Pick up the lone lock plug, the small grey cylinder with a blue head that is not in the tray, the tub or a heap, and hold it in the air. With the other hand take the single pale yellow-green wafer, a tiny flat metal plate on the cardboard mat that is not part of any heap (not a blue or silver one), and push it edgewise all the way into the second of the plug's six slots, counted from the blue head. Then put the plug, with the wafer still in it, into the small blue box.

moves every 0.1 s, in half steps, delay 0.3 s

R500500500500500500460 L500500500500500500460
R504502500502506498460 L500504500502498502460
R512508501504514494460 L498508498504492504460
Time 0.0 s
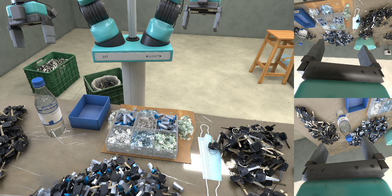C536 R416558392512592462598483491094 L548550417480582447590494457094

R524518502509528489460 L494516494509484509460
R538528503513544483460 L491526491515474513460
R550536504518560479460 L487536487521464518460
R558540506520570477462 L485544485525454520460
R564546505522578476500 L481550481526448522500
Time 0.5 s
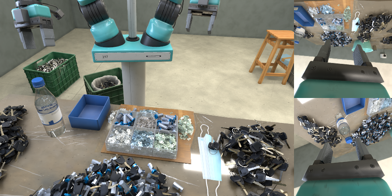C536 R420560393512593465594478474061 L547553416480584449593501464059

R564544505522580478500 L481552481526444522500
R564546505520582479500 L482554479527440520500
R564546507519582481500 L481554481527438518500
R564546507519582483500 L479554480527438518500
R564544505517582485500 L481554483525438514500
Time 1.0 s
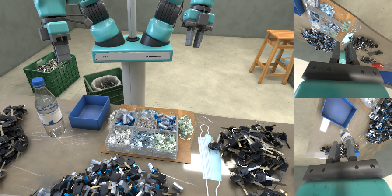C536 R436572394511596475550473418018 L542566411484591462597522513015

R564544505517584487500 L481554481523436512500
R564546505517586489500 L482554479523434510500
R564544505515586491500 L481554481521434510500
R564546505513586493500 L481554481520434507500
R564544505511586493500 L481552481520434503500
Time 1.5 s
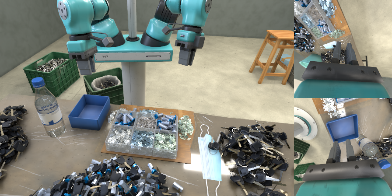C536 R453584395507598484473486405018 L537581406489597476568525569015

R562546503508586495500 L480552478518432501500
R564544505506586494500 L482552479516432501500
R562544505506586494500 L483552481514436501500
R562544505504586496500 L483550481514436499500
R558542504504580498500 L483544483512444497500
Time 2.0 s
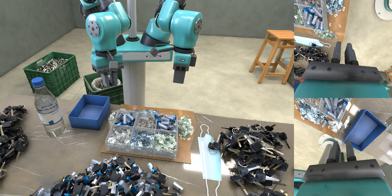C536 R471596396502599490412497453018 L532595400495599490512511599015

R550534504502570498500 L487534487508454497500
R500500500500500500500 L500500500500500500500
hold
hold
hold
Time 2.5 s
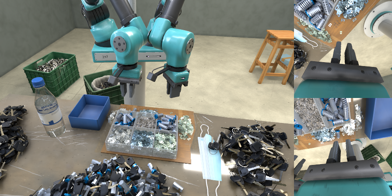C536 R485606397498600493402499518018 L528607396499600499465501594015

hold
R500502500
R504508502500504500500
R510518505500508500500
R519536509500516500500
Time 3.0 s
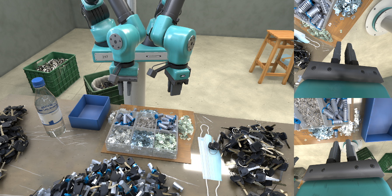C536 R482604396499600492400499505018 L528604397498600497472502596015

R525552512500522500500
R531560514500526498500
R529560514500526498500
R521550510500520498500
R512538505500510500500
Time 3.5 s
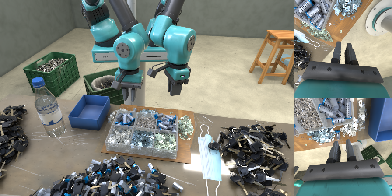C536 R487613398498600492402499519018 L528604397498600497472502596015

R506528502500504500500
R502524502
R500514500
hold
hold
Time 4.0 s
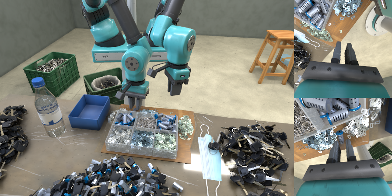C536 R491625400497600493405500531018 L528604397498600497473502596015

hold
R500502500
R500506500
R500510500
hold
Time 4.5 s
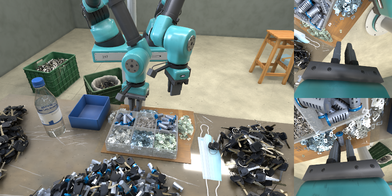C536 R491626400497600493405500531018 L528604397498600497473502596015

hold
hold
hold
hold
hold
hold
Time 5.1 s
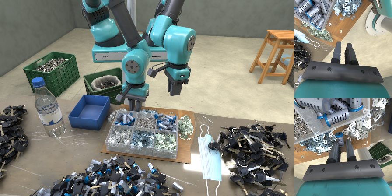C536 R491627400497600493405500531018 L528604397498600497473502596015

hold
hold
R500504498
R498502494
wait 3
R500502498498500500482
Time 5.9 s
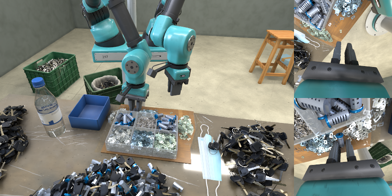C536 R491627400497600493405500531018 L528604397498600497472502596015

hold
hold
R500504498
hold
hold
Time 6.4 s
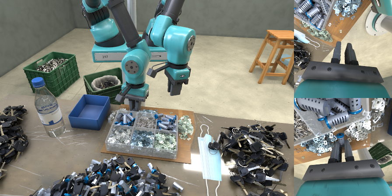C536 R491627400497600493405500531012 L528604397498600497473502596015

hold
hold
hold
R500494498
R500482498
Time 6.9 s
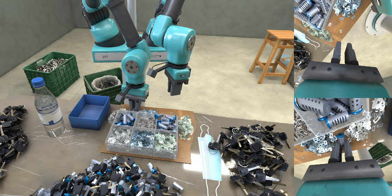C536 R491627400497600493405500531012 L528604397498600497472502596015

R494462502
R484448505 L500502500
R463438509 L500508500500498500500
R445440514 L502516498500494500500
R441448514 L502530496502488498500
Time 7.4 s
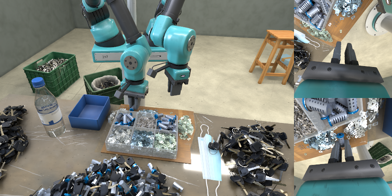C536 R490621400498600492405500531012 L528604397498600497473502596015

R449456512 L504546494502482498500
R465472507 L505558492502478498500
R480482505 L507564492504476498500
R492494503 L504556494502482498500
L502544496500488498500
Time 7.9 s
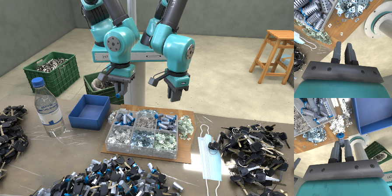C536 R477607403498600492405500531012 L529613396499600499462501593015

L500530498
R500500498 L500522500
hold
hold
hold
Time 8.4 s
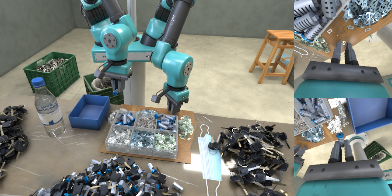C536 R475606404498600492405500531012 L530625395501600500451500587015

L500504500
L500508500
L500510500
L500510500
hold
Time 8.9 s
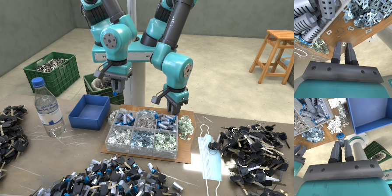C536 R475606404498600492405500531012 L530626395501600500451500587015

L500500500
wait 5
L500500500502500500495
L500502500502494500500
L500502500500460500500
L502502500500424500500
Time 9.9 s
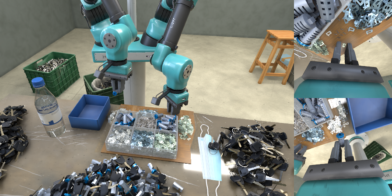C536 R475606404498600492405500531012 L530627395501600500452500587015

L502502500500406500500
L502502500502404500500
L502502500502402498500
L502502498500404498500
L502502500500404498500
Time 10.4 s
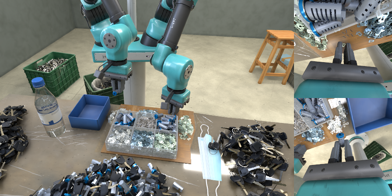C536 R475606404498600492405500531012 L530627395500600501417500556009

L502502500500404500500
L500502500500404500500
L500502502500404500500
L502502502500404498500
L502502502502404498500
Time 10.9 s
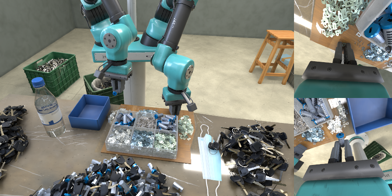C536 R475606404498600492405500531012 L530627394500600501405500470009

L500502502500404500500
L500502502500404500500
L500502502500404500500
L500502502500418500500
L500502506500488500500
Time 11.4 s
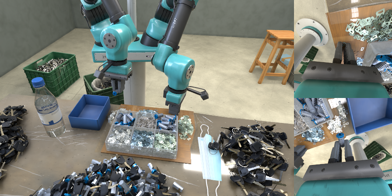C536 R475606404498600492405500531012 L531627395499600501465500406009

L501502510500556500500
L499502508500556500500
L500500504502524500507
L500496500
L500492498500502502514
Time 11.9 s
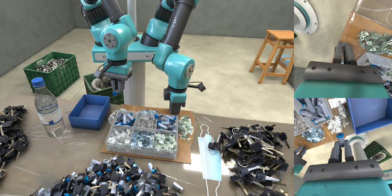C536 R475606404498600492405500531012 L531627396499600500496500400009

L504492498
L510492499500502498500
hold
L502498500500500500500
hold
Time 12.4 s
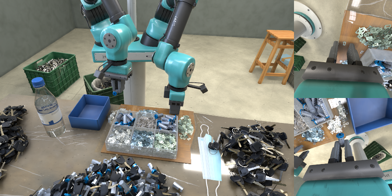C536 R475606404498600492405500531012 L531626397499600501486501401028

hold
L490502501500500502472
L480502501
L476504502500500504500
L478504502500500504500
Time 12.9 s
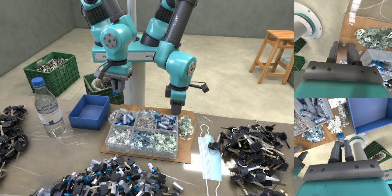C536 R475606404498600492405500531012 L532625396499600501486501401028

L486506501
L494506500
L500506500
L502502500
L516500499
